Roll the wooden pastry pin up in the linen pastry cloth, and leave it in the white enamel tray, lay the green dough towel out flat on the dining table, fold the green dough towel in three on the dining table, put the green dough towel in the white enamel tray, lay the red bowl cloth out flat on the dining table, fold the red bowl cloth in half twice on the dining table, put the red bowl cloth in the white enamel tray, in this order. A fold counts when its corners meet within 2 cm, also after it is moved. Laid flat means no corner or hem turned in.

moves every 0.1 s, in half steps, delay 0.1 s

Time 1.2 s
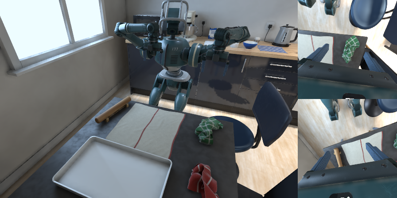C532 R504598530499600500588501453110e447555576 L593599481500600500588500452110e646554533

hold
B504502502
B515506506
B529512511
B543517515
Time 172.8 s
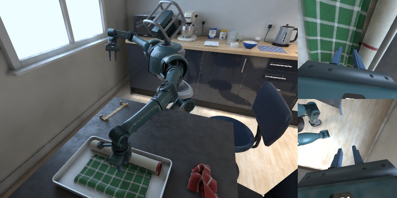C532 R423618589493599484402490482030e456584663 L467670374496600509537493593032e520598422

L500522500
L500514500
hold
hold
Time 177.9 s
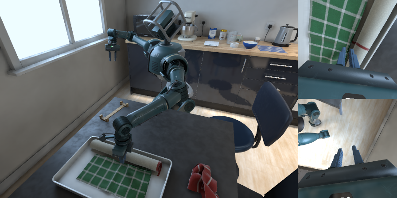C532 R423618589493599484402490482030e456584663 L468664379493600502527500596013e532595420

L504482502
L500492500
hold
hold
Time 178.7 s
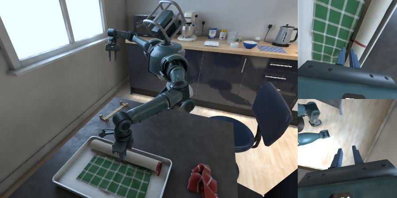C532 R423618589493599484402490482030e456584663 L469659379494600503527499596019e534594420

L572488484497502496500
L587486481498504495500
L595486478498504492500
L598486477498504492500
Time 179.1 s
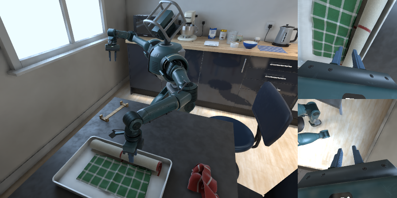C532 R423618589493598484402490482030e456584663 L483657376497600501529500596031e545596420

L598484477498506492500
L600486478498506492500
L599486480498504492500
L598486477498504492500e546526515
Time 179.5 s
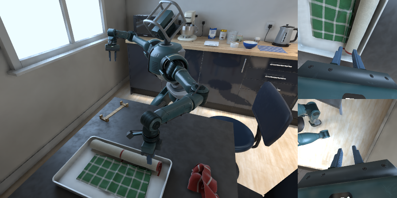C532 R423618589493599484402490482030e456584663 L503653371502600499532501595031e558601422

L595484478498504492500e540528514
L593486479499504493500e534524513
L582488482499504493500
L559492486
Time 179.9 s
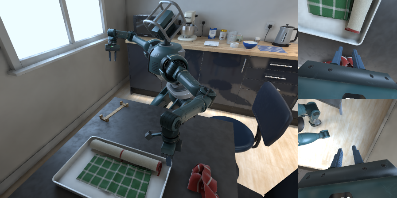C532 R423618589493599484402490482030e456585663 L523650367507600497535500594031e567606425

L536494492497502496500
L518496496
hold
hold
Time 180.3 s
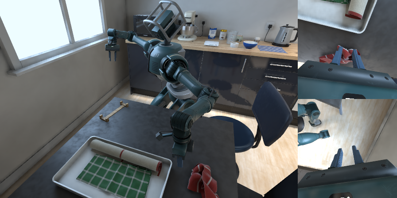C532 R423618589493598484402490482030e456585663 L532649365509599496537501593031e571608427

hold
hold
hold
L497500501
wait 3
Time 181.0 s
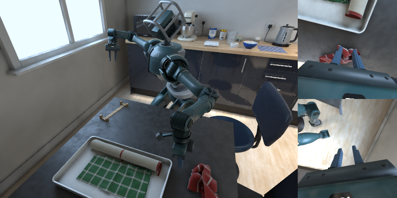C532 R423618589493599484402490482030e456585663 L532649365510599496537500593031e571607427

L504502500498506499503
L512502502495514497500
L524504506488526496500
L531504510482536495500e548530530
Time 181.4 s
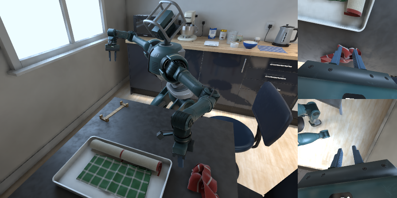C532 R423618589493599484402490482030e456585663 L534649365510599492543502590034e572608427

L539506512480546491500e556532539
L543506514477550488500e560530545
L544506515476550485500
L544506515477548483500
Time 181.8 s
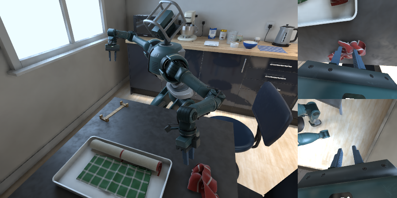C532 R423618588493599484402490482030e456584663 L542650368511596473570511570034e583614435

L544506512479548480500
L544506512478548477500e551510554
L541506513478544477500e546506554
L536506513480538478500e539504550
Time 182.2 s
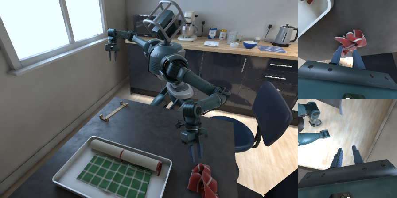C532 R423618589493599484402490482030e456585663 L551651370513588454591508540034e595616446

L528504508487528482500
L518502505492516489500
L508502502497508494500
hold
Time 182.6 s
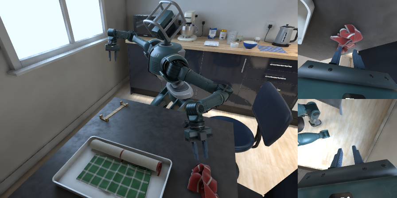C532 R423618589493599484402490482030e456585663 L556652372513582444597500523034e602616454

L500500500500500500500
hold
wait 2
L495506502509504500495
L486510504522510501500
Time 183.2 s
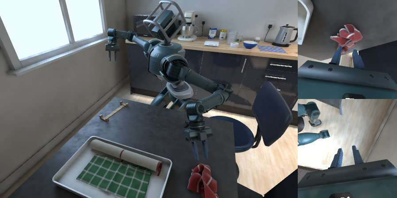C532 R423618589493599484402490482030e456585663 L556652372513582444598500522034e602616455

L475516505538518500500e471488457
L467522507552524500500e459486444
L462526507557530503500e452484441
L464528508556530505500e449484443
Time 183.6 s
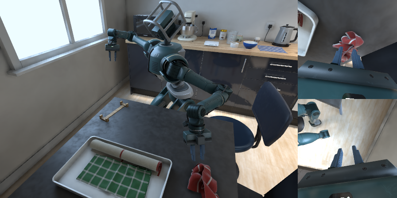C532 R423617589493598484402490482030e456584663 L552655373509591460599496513029e597614448

L471534507546524507500
L481544506533518506500
L496554503517510502500
L507558499
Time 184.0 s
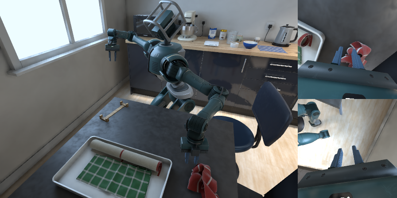C532 R423618588493598484402490482030e456584663 L546663374500600497600499491029e588611438

L514550499500500500500e501514503
L522536498
L522524498
L519516499
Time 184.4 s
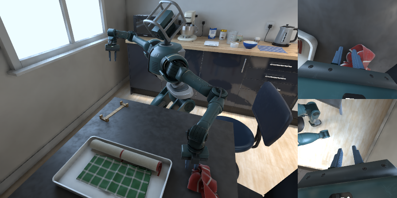C532 R423618589493598484402490482030e456584663 L547672374500600500599500489029e587613438

L512512499
L505510498
L503510499
hold
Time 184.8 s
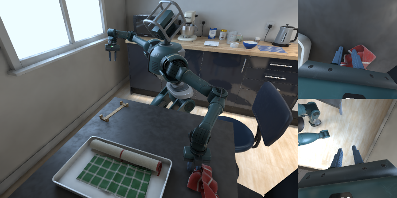C532 R423618589493598484402490482030e456584663 L550675374500600500599500489028e588613439

hold
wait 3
L500500500
L500492500
L505490503
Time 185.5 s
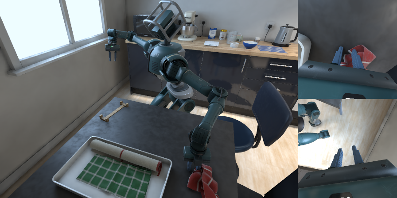C532 R423618589493598484402490482030e456584663 L550675374500600500599500489029e588613438

L512490504
L518496505
L518500505
L512506504
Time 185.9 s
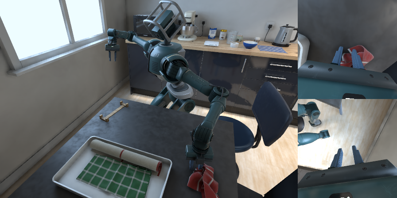C532 R423618589493599484402490482030e456584663 L553673375500600500599500490029e590613440

L504508502
L500512500
L500512500
hold
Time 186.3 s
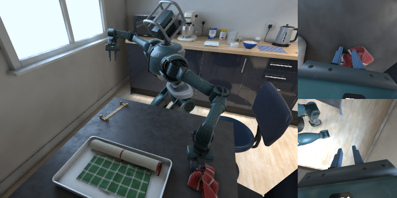C532 R423618589493598484402490482030e456584663 L554675375500600500599500490029e590613440

L500506500e498506499
Le498506499
hold
hold
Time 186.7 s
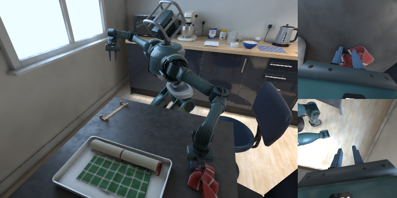C532 R423618589493598484402490482030e456584663 L554675375500600500599500490029e590613440

L498500499
L498492499
L496478500
L495464502500504500497
L498460504500516500500e504496502
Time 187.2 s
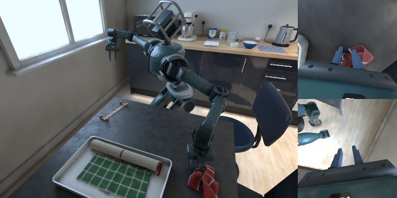C532 R423618589493599484402490482030e456584663 L553672375500600500599500489029e590613440

L503466504500528500500e506496506
L505476503500530500500e504500505
L505486503500526500500
L505492503500524500500
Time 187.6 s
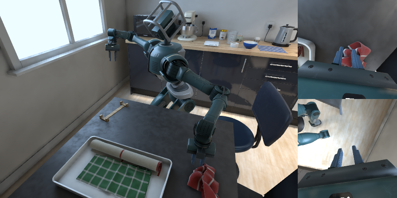C532 R423617589493598484402490482030e456584663 L554666376500600500596500472026e591612441

L507494504500524500500
L505494503500520500500e508466502
L503496504500516500500e506442497
hold
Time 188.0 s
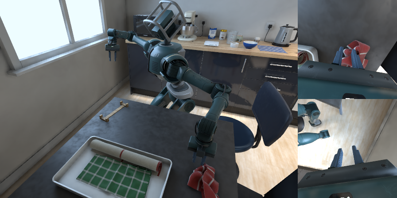C532 R423617588493599484402490482030e456584663 L555664376500600500590500457026e593609442

L497500501
L498500499500500500500
hold
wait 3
Le500494500
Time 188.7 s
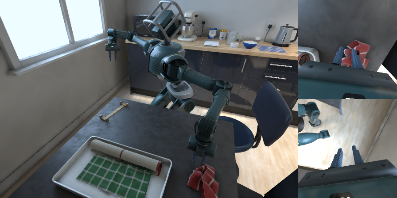C532 R423618589493599484402490482030e456584663 L555664377500600500589500455026e593604441

hold
hold
hold
L500500500
L500500500500500500497
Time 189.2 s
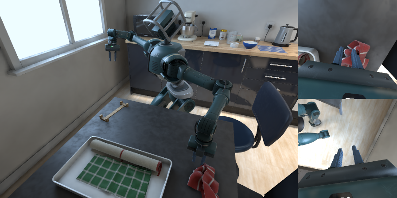C532 R423618589493599484402490482030e456584663 L555664377500600500589500455026e593603441

L502500501500494500500
L502500501500486500500
L504498502500470500500
L505496503500456500500
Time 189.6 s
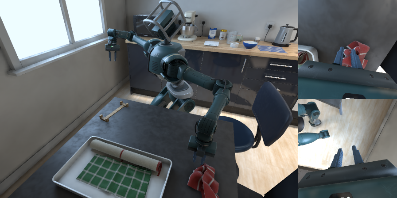C532 R423618589493599484402490482030e456584663 L555664377500600500592500461023e593603441

L506496501500444500500
L506496501502438501500
L507494504502436501500
L507494504500436500500e506500506
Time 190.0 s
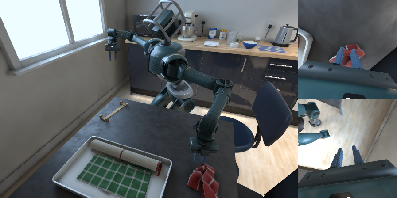C532 R423618589493599484402490482030e456584663 L556663377500600500600500496023e593602442

L507496504500436500500e507506508
L507496504500436500500e507506508
L506496501500436500500e504498505
L504500502500434500500
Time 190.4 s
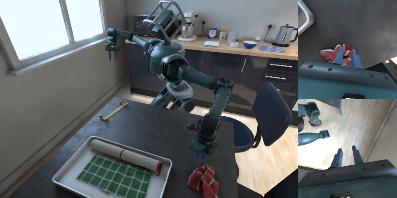C532 R423617588493598484402490482030e456584663 L558662378500600500589500546023e595602443

L502500501500434500500
L502500501500436500500e500502500
L501502498500436500500
L501502498500436500500
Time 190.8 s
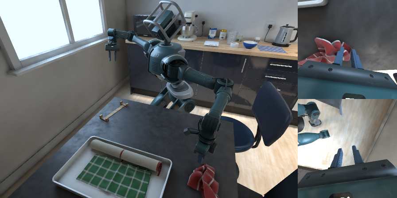C532 R423617589493598484402490482030e456585663 L558662378500600500558500581023e595602443

L502502501500436500500e500506500
L502500501500436500500
L502502501500434500500
L502502501500434500500
